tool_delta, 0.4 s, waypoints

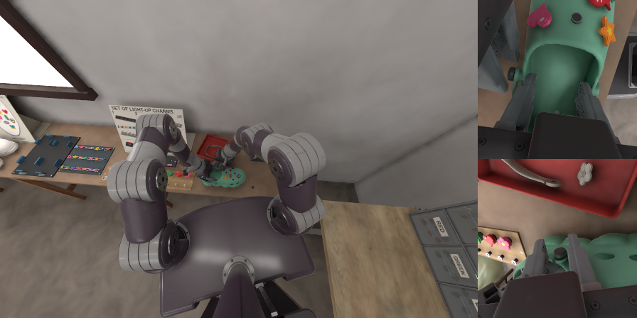R -120 815 418, -47 88 1, 88 47 -4, 27. L -138 824 353, 43 90 2, 4 0 -100, 50. Base. Head -13 61. Camera 893, 0 87 48, 100 0 0

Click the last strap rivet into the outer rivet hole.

R508530439500500500500 L500499502500500500501 B500500500
